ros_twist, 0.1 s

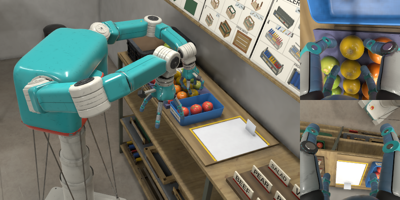R 450 -177 285, 0 0 -100, 0 100 0, 126, tips 0 -73 123, 72 0 123, 0 72 123, -72 0 123. L 512 341 82, 22 11 -97, -14 -98 -14, 65, tips 0 40 123, 40 0 123, 0 -38 123, -40 0 123. Base. Camera 605 -1138 1011, -17 80 -57, 97 23 4

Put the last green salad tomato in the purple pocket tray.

right_twist: {linear: {x: 0.000, y: 0.000, z: 0.000}, angular: {x: 0.00, y: 0.00, z: 0.00}}
right_gripper: {position: 0.126}
right_thumb: {thumb_x: 0.000, thumb_y: 0.000, thumb_z: 0.000}
right_index: {index_x: 0.000, index_y: 0.000, index_z: 0.000}
right_middle: {middle_x: 0.000, middle_y: 0.000, middle_z: 0.000}
right_ring: {ring_x: 0.000, ring_y: 0.000, ring_z: 0.000}
left_twist: {linear: {x: -0.056, y: 0.076, z: 0.195}, angular: {x: 0.13, y: 0.02, z: 0.00}}
left_gripper: {position: 0.079}
left_thumb: {thumb_x: 0.000, thumb_y: 0.000, thumb_z: 0.000}
left_index: {index_x: 0.000, index_y: 0.000, index_z: 0.000}
left_middle: {middle_x: 0.000, middle_y: 0.000, middle_z: 0.000}
left_ring: {ring_x: 0.000, ring_y: 0.000, ring_z: 0.000}
cmd_vel: {linear: {x: 0.000, y: 0.000}, angular: {z: 0.00}}
